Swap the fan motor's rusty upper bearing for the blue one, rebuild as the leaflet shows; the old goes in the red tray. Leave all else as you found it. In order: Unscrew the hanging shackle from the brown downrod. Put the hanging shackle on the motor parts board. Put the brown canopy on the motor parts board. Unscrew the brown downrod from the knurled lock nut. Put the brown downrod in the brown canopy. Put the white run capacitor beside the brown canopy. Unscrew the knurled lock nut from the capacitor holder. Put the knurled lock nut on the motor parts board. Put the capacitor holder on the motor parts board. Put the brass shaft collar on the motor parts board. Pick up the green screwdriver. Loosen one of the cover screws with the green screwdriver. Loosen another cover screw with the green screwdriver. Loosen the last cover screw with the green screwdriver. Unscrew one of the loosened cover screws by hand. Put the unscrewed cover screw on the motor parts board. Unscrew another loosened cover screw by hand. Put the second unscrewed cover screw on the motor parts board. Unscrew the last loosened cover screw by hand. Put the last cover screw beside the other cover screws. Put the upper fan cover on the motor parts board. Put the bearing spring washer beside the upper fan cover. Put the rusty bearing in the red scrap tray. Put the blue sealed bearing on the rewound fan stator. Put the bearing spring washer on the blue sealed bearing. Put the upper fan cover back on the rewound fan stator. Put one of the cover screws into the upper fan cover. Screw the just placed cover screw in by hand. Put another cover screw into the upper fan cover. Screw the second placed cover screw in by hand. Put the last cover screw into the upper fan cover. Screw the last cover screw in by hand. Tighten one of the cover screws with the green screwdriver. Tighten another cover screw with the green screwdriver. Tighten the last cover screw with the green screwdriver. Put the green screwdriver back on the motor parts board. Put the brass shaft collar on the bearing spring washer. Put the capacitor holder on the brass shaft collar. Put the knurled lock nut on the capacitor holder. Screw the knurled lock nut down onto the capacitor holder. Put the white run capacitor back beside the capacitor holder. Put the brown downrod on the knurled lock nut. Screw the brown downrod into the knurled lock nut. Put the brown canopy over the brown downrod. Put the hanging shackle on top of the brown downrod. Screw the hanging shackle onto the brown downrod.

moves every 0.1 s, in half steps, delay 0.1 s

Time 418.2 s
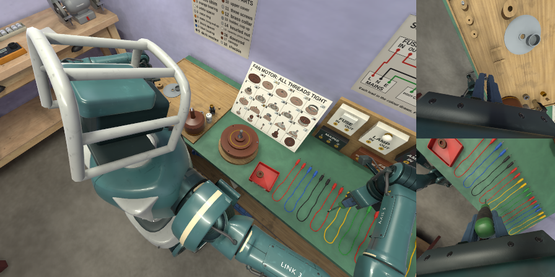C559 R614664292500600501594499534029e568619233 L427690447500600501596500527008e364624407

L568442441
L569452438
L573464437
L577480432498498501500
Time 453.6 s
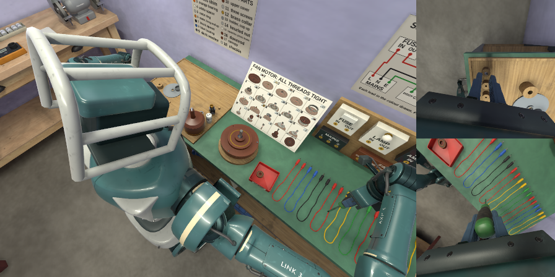C559 R614664292500600501594500534029e568618233 L389716480501600500582499557016e373627415

Re503506501 L500522500
L499522503
L498520501
L500512500
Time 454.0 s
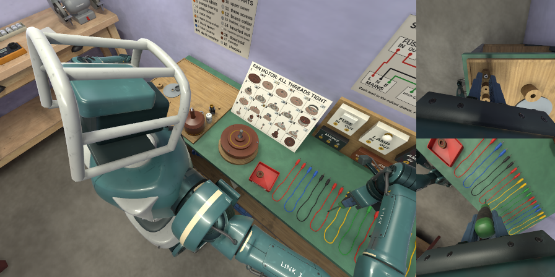C559 R614664292500600501594499534029e568619233 L389721480501600500582499557016e375628416

L500506500
hold
hold
L500500500500500500490
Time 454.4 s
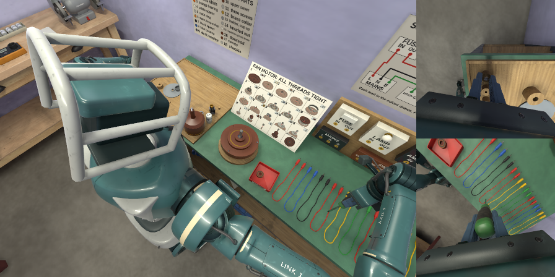C559 R614664292500600501594499534029e568619233 L389722480501600500582499557016e375629417

hold
hold
hold
L500498500
L500492500500500500497
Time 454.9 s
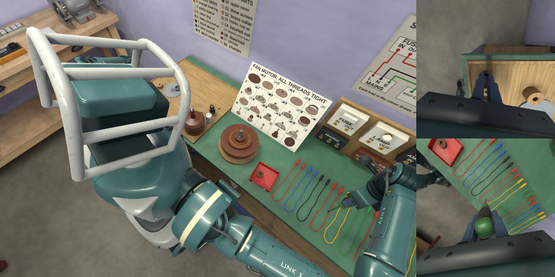C559 R614664292500600501594499534029e568619233 L389722480501600500582499557008e375629416

L500484500
L500470500
L500456500
L500458500
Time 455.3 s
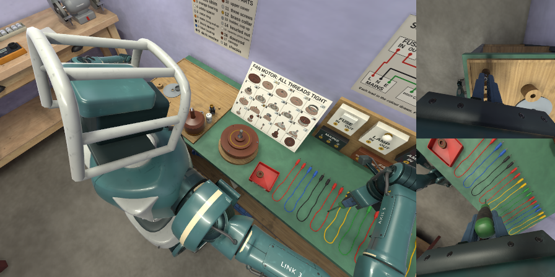C559 R614664292500600501594500534029e568619233 L389717480501600500582499557007e372627414

L500468500
L500484500
hold
hold
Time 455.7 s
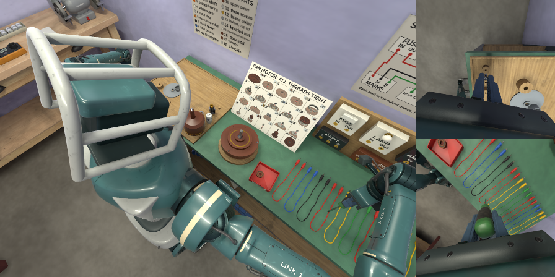C559 R614664292500600501594500534029e568619233 L389711480501600500582499557007e371626413

L512488493
L527474486500498500500
L546454476
L559440466500498500500
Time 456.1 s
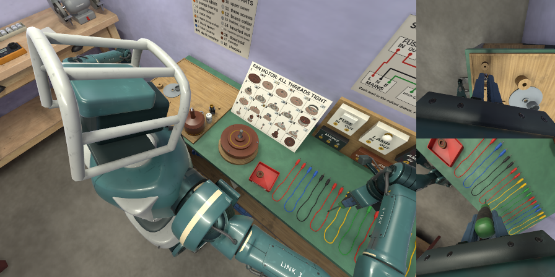C559 R614664292500600501594500534029e568619233 L393707478501600500582500558007e368625411

L569436459500496500500
L574444456
L582464454498498501500
L587484451498496501500
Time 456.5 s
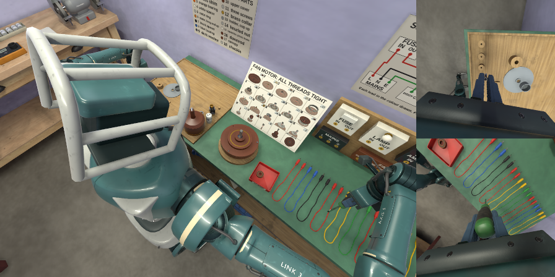C559 R614664292500600501594499534029e568619233 L408694469500600501581499559007e366625409

L591496449
L594500448499498498500
Re498500501 L594500446499498498500e531488524
L592500447499496498500
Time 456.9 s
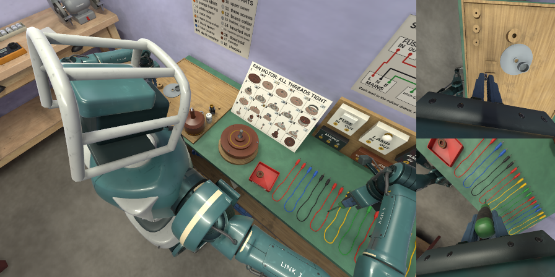C559 R614664292500600501594499534029e568619233 L428693458500600501579500561007e371623413

L593498449
L594502446498498501500
L593500449500496500500e561486533
L593500449499496498500
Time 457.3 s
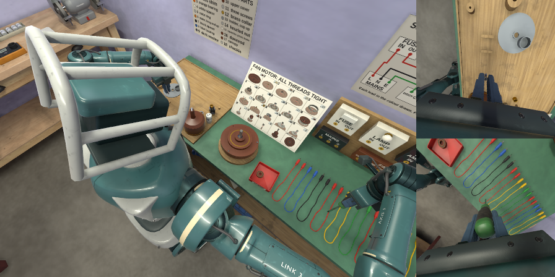C559 R614664292500600501594500534029e568619233 L448693447499600500578500563007e382621421

L593498449
L592500447500498500500
L592500447500496500500
L594500446e591490522
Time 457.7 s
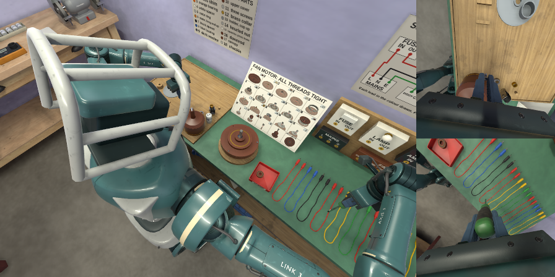C559 R614664292500600501594499534029e568619233 L468693436500600501576500565007e398619427

L593500449499498498500e590488516
L593500449499496498500
L592500447
L593500449500498500500
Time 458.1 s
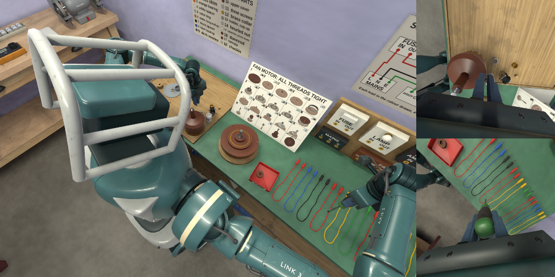C559 R614664292500600501594499534029e568619233 L491693423500600500575500567007e419618429

L593500449500498500500
L592502447500496500500
L590506448
L589514450501498497500
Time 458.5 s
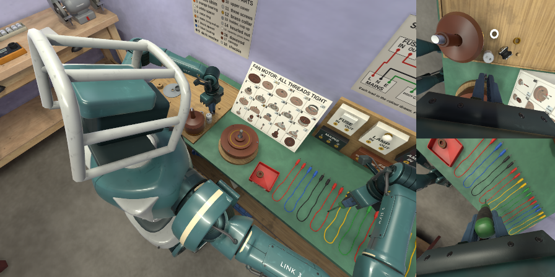C559 R614664292500600501594499534029e568619233 L511694412499600500573501568007e440619427

L587524451501496497500e589512467
Re500496500 L580530455
L564528464
L543520475499498498500
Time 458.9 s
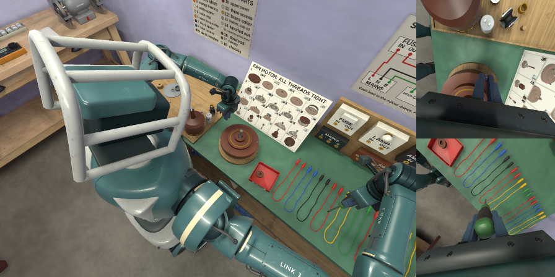C559 R614664292500600501594499534029e568619233 L526699403500600500572500570007e458622419

L519510490
hold
hold
L500500500
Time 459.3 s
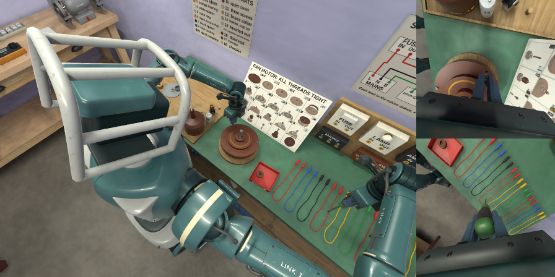C559 R614664292500600501594499534029e568619233 L530701401500600500571500570007e460624418

hold
L500500500
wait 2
L500502500
L500506500
L498510501
L499512503
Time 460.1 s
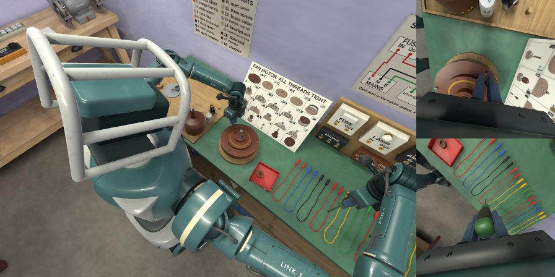C559 R614664292500600501594500534029e568619233 L530702401500600500571500570007e460624417

L501514502
L500516500
L500512500
L500508500
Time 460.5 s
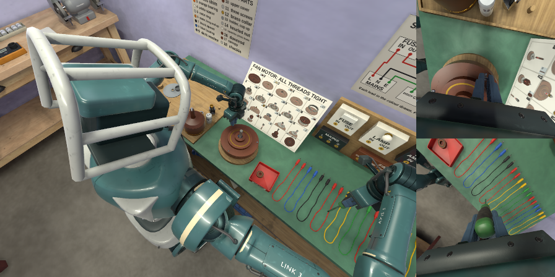C559 R614664292500600501594500534029e568619233 L530705401500600500571500570007e461626417

hold
hold
hold
L500502500
L500506500
